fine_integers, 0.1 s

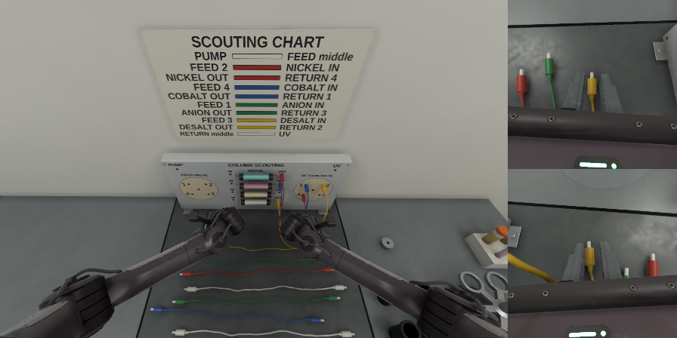R 461 -254 38, 12 -66 -74, -98 -18 0, 19. L 468 202 53, 11 66 -74, 99 -16 1, 19. Base. Head 0 48. Camera 136 0 779, 67 0 -75, 0 -100 0
46084,-25439,3841,19640,-16448,7657,1924,46810,20172,5299,-19512,-16695,-7551,1931,0,0,0,5,8376

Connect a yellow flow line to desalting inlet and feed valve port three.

46671,-24631,3868,19639,-16498,7681,1927,46815,20269,5119,-19416,-16710,-7465,1931,21,3,3,29,8373
